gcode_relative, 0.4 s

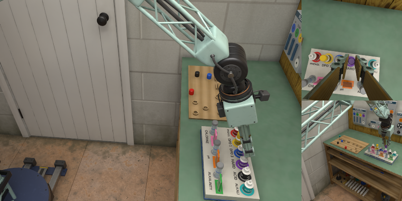R 1136 -37 120, 34 0 -94, 1 -100 0, 22. Camera 887 -667 821, -9 76 -64, 99 11 0

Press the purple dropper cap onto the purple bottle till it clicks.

G91 G1 X0.2 Y0.1 Z-14.9 A0.0 B0.0 C0.0 S0.0
